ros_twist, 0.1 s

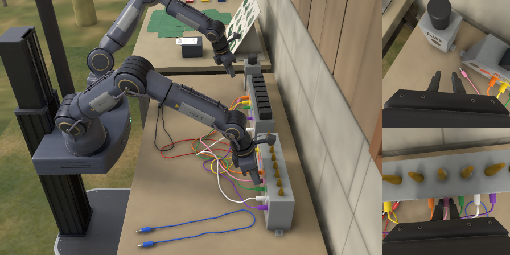R 652 -360 879, 33 1 -94, 0 -100 -1, 12. L 604 278 917, 30 15 -94, 44 -90 -1, 27. Base. Camera 511 -1261 1741, -5 81 -59, 100 3 -4

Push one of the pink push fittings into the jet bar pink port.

right_twist: {linear: {x: -0.079, y: 0.005, z: -0.013}, angular: {x: -0.02, y: 0.24, z: 0.04}}
right_gripper: {position: 0.000}
left_twist: {linear: {x: 0.066, y: -0.165, z: -0.145}, angular: {x: 0.01, y: 0.01, z: 0.18}}
left_gripper: {position: 0.046}
cmd_vel: {linear: {x: 0.004, y: 0.000}, angular: {z: 0.01}}
